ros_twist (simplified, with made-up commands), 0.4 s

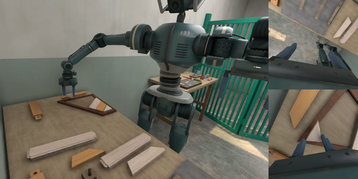R 296 -629 67, -1 -1 -100, -61 79 0, 54. L 304 328 335, 0 0 -100, 0 -100 0, 110. Base. Camera 840 240 487, -81 -48 -35, -54 84 9

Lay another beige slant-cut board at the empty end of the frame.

right_twist: {linear: {x: 0.024, y: 0.006, z: -0.014}, angular: {x: 0.00, y: 0.01, z: -0.23}}
right_gripper: {position: 0.047}
left_twist: {linear: {x: 0.000, y: 0.000, z: 0.000}, angular: {x: 0.00, y: 0.00, z: 0.00}}
left_gripper: {position: 0.110}
cmd_vel: {linear: {x: 0.000, y: 0.000}, angular: {z: 0.000}}
